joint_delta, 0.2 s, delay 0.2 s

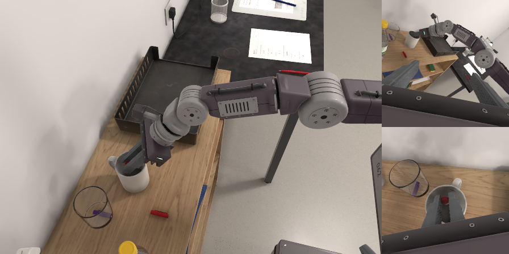R joints -11 78 26 13 37 161, 746 -17 92, 60 25 -76, 39 -92 0, 16. L joints 60 4 129 57 92 66, 328 210 331, 52 -77 -37, -67 -63 39, 110. Torso joints 726. Camera 486 336 790, 15 -58 -80, -97 -24 -1

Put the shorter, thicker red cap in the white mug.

R499553413491532512493
